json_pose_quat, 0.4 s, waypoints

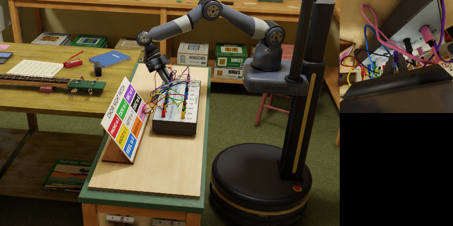R 538 309 114, -56 34 -75, -51 -86 -1, 13. Base. Camera 362 2149 998, 8 -87 -49, -99 -10 2
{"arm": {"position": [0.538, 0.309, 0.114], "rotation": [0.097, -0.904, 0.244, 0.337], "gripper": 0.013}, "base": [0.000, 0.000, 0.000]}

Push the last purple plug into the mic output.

{"arm": {"position": [0.538, 0.309, 0.092], "rotation": [0.097, -0.904, 0.244, 0.338], "gripper": 0.000}, "base": [0.000, -0.001, 0.000]}
